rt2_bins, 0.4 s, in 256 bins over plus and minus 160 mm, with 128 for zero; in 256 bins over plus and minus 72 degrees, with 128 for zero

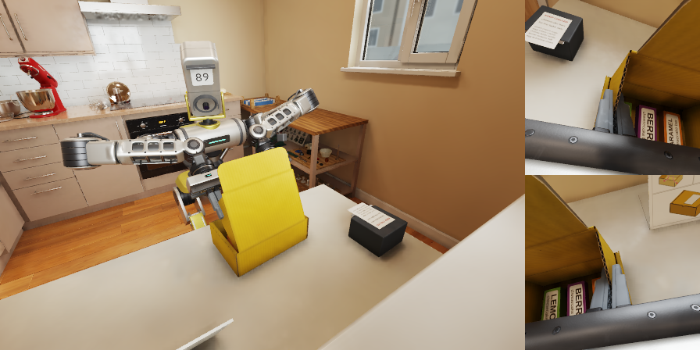R 510 -176 936, 79 -2 -62, -3 -100 -1, 2. L 509 50 935, 79 1 -62, 3 -100 1, 2. Base. Camera 999 -370 1309, -74 49 -45, 57 82 -3

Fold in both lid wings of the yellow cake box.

0 125 125 115 127 108 128 255 125 125 115 128 109 128 218 128 128 128
